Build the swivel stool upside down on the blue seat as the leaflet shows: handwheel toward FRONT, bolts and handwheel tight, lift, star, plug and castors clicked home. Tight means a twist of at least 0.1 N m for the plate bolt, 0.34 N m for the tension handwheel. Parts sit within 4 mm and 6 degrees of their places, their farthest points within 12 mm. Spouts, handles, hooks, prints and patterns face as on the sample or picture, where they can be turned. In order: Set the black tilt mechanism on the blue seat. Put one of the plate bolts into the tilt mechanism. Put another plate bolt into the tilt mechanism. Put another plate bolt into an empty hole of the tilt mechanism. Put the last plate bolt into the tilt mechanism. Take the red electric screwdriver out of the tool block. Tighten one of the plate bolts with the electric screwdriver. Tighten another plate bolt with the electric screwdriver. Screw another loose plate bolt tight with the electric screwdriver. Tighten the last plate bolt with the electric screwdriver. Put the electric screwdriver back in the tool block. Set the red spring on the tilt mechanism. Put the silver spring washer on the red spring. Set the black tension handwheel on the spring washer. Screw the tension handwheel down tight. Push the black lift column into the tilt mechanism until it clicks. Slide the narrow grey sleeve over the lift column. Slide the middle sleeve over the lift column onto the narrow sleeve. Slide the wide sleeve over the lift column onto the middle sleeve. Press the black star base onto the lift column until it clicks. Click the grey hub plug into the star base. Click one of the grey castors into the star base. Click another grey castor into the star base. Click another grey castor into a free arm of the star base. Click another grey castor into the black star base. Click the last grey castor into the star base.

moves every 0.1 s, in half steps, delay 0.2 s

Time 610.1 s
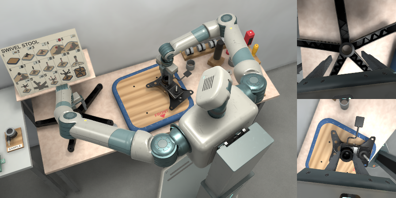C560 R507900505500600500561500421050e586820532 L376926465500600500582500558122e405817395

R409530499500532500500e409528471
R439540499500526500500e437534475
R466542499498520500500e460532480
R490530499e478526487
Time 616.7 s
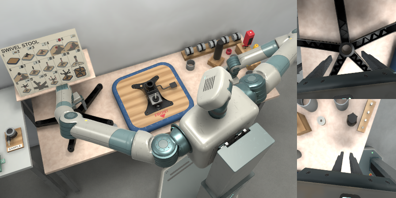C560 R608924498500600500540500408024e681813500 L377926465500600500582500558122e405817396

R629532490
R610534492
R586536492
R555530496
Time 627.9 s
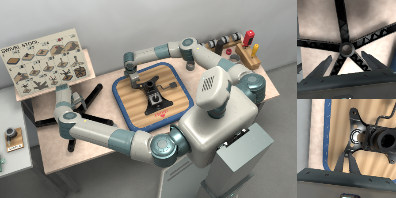C560 R462929515500600500540500408017e544836510 L376926465500600500582500558122e405817395

R524438499
R537418497
R553404494
R570398492
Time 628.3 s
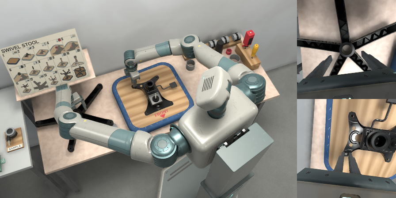C560 R464921514500600500540500408017e549831515 L376926465500600500582500558122e405817395

R588412491
R604432491
R621460489
R633482487
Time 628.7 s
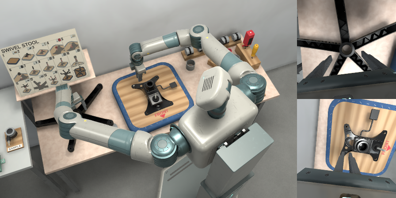C560 R476905513499600500540500408017e563823525 L376926465500600500582500558122e405817395

R641500486
R643510486
R644516484
R642522484498500500507
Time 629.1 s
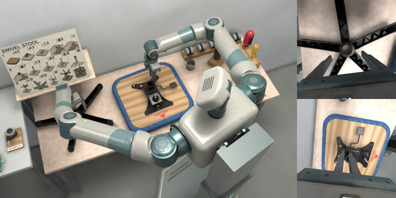C560 R498902511499600500540501408017e584821531 L376926465500600500582500558122e405817395

R642526484e624502506
R641526486e623500500
R641526486e624502492
R639526486
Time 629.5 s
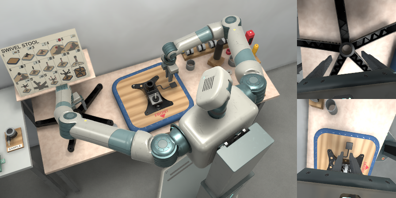C560 R523906509499600500540500408024e606822533 L376926465500600500582500558122e405817395

R639526486
R639526486500500498500
R640526484
R639526486
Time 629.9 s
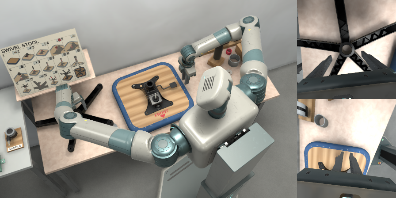C560 R547910507499600500540500408024e630823529 L377926465500600500582500558122e405817395

R639526486
R637526486
R638526484
R637526486
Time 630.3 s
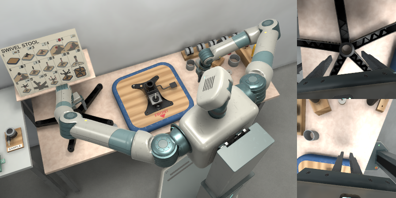C560 R571915505499600500540500408024e653822520 L377926465500600500582500558122e405817395

R637524486
R639526486
R637524486
R638526484
